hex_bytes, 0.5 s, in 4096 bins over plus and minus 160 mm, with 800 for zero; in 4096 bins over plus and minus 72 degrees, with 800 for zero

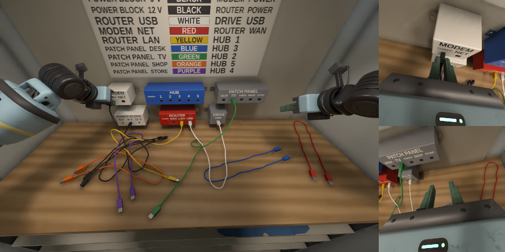R 351 258 402, -8 64 76, 100 1 10, 34. L -327 289 491, 1 71 70, 100 -2 1, 11. Base. Head 0 40. Camera 479, 0 64 76, 100 0 0

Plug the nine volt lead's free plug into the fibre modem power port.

800800800800800800B1A800800800800800800C4B7FC800800800800
